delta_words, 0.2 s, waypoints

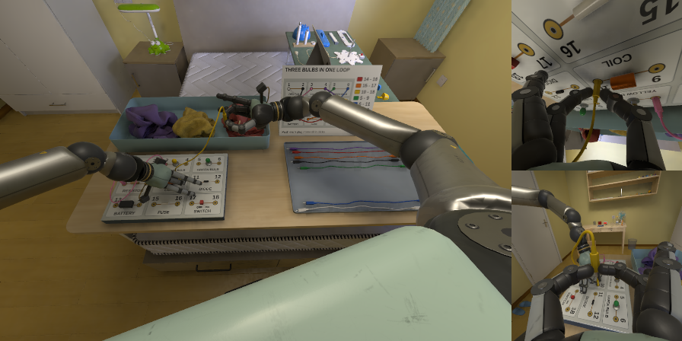R -94 398 472, -97 0 -25, -25 0 97, 5, tips 0 -13 129, 23 91 139, 0 9 130, -23 82 143. L -286 620 404, 30 87 39, -86 7 51, 9, tips 0 13 143, 23 -78 145, 0 -13 147, -23 -89 140. Base. Head -19 54. Camera 683, 0 81 58, 100 0 0

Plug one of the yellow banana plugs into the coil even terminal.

R left 4 near 8 close 5t500502499i500500500m500494496r500500500 L left 4 up 26 near 8 tipaway 0 open 6t500505500i500498499m500496499r500499499 B500500500 E500500
